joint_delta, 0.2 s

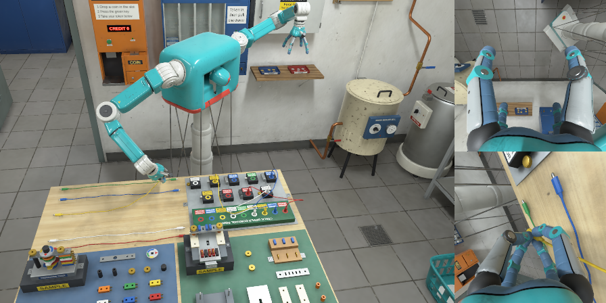R joints -36 61 0 100 97 -76 103, 118 -451 73, -13 60 -79, -53 -72 -46, 2, tips 0 -3 120, 13 0 121, 0 13 121, -5 0 122. L joints 65 96 -29 111 -64 116 -49, 327 425 534, 0 0 -100, 0 -100 0, 126, tips 0 73 123, 73 0 123, 0 -73 123, -73 0 123. Torso joints 661. Base. Camera 1132 -1393 1267, -45 66 -60, 81 59 4

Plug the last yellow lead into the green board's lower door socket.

R473557558622459533554498t500520484i469500475m500470476r533500467 L501498499500499500501500 B500500500
